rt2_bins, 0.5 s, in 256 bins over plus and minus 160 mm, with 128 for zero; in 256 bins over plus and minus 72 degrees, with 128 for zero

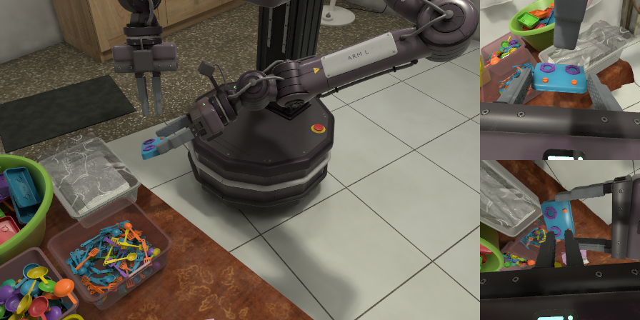R 519 132 204, 24 27 -93, -73 68 1, 13. L 524 160 143, 83 -43 -36, -55 -76 -35, 77. Camera 873 672 647, -55 -48 -68, -67 74 2

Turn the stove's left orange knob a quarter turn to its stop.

0 134 135 119 128 129 126 226 128 111 128 129 127 127 99
